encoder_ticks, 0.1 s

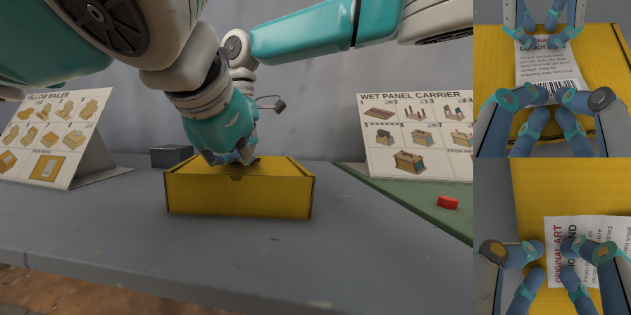R joints 104 20 -80 58 100 -89 -71, 548 -10 90, 3 0 -100, -64 77 -2, 24, tips 0 -19 123, 19 0 123, 0 19 123, -18 0 123. L joints 89 31 -73 130 33 -98 -123, 437 2 111, 78 -23 -58, 26 -72 64, 12, tips 0 13 123, 13 0 123, 0 -13 123, -13 0 123. Torso joints 315. Base. Head 0 12. Camera 171 0 157, 98 0 -21, 0 -100 0
3233,2280,1139,2708,3189,1040,1236,24,0,-19,123,19,0,123,0,19,123,-18,0,123,3055,2401,1214,3523,2422,932,650,12,0,13,123,13,0,123,0,-13,123,-13,0,123,315,0,0,2048,2047,2183

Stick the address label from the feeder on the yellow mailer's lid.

3226,2279,1135,2708,3184,1048,1235,31,0,-18,123,21,0,124,0,25,125,-18,0,123,3055,2401,1214,3521,2422,934,649,12,0,12,123,13,0,123,0,-13,123,-13,0,123,314,0,0,2048,2047,2184
